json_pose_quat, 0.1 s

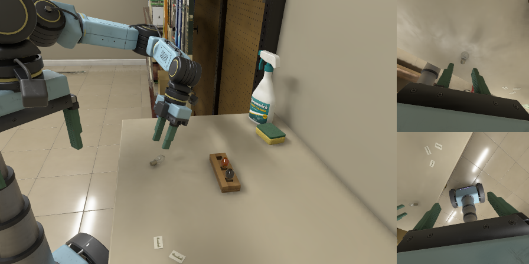R 416 -21 242, 0 0 -100, 0 -100 0, 110. L 349 330 74, -12 -36 -93, 95 -32 0, 43. Camera 794 -171 492, -47 73 -50, 83 56 4
{"right": {"position": [0.416, -0.021, 0.242], "rotation": [0.000, -1.000, 0.000, 0.000], "gripper": 0.110}, "left": {"position": [0.349, 0.330, 0.074], "rotation": [0.110, 0.797, 0.573, -0.157], "gripper": 0.043}}

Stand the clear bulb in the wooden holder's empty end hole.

{"left": {"position": [0.349, 0.328, 0.056]}}
